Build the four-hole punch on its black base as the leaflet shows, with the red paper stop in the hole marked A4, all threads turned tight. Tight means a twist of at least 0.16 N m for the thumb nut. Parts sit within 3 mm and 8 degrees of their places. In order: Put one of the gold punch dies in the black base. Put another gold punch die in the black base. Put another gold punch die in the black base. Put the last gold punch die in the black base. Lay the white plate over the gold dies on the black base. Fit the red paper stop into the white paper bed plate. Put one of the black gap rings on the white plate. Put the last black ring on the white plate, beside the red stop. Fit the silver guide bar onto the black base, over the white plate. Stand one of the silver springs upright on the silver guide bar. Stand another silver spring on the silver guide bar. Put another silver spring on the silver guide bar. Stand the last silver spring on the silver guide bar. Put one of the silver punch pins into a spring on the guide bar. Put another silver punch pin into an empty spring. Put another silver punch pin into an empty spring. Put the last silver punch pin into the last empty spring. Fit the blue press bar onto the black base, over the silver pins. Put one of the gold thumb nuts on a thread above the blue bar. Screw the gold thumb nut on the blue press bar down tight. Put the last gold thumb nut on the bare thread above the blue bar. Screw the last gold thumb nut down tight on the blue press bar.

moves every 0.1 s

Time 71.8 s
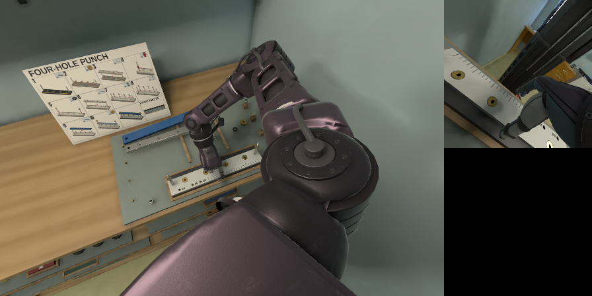C560 R491662325504600501539500408071t512497605i519580607m505582606r491535551l482534546e521570342 E452560

R500497499i501502498r500501503l500500503
Ri501503498r500500502l500500501
Ri501504498l501500502
Ri500504498
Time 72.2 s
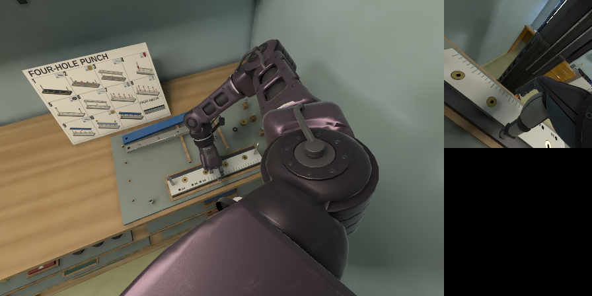C560 R491661325503600501539500408070t512497605i520578607m505582605r491535554l482533549e522569342 E452560

R500493499i500504498r500499501
R500483499i500504498
R499468499i500504498
R500455499i500504498
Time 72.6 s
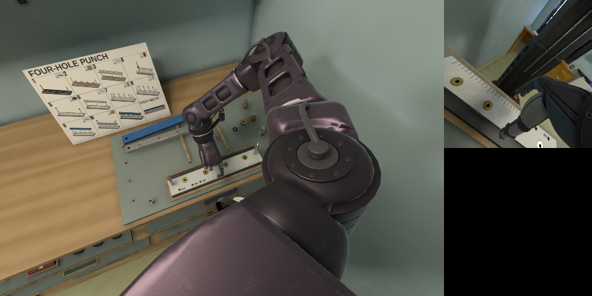C560 R491653325503600502539500408071t512497605i519579607m505582605r491534555l482533550e524566343 E452560

R500447499i500504498e520471504
R500448498i501503498e518471503
R500456498i501503498e515477501
R500468499i501503498e508480501
